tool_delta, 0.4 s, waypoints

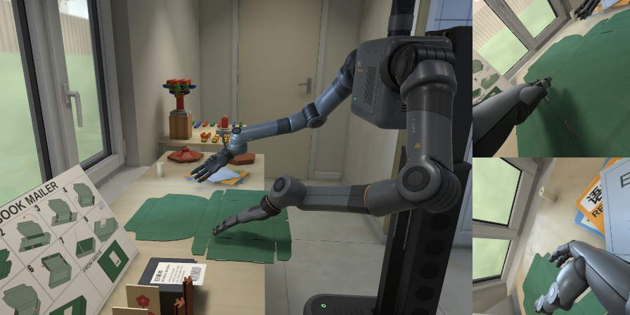R -144 439 1281, -46 2 -89, -61 72 33, 75, tips 17 1 124, 28 92 125, 6 93 125, -17 93 121. L 46 531 880, -5 100 0, 95 5 -31, 28, tips 58 -103 74, 33 -142 97, 6 -153 102, -22 -144 97. Base. Camera 1242, 0 29 96, 100 -1 0

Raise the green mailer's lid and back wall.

R520511497509509502501t500500500i500499500m500500500r500501500 L544565494500502526499t500500500i500500500m500499499r500501501 B500500500
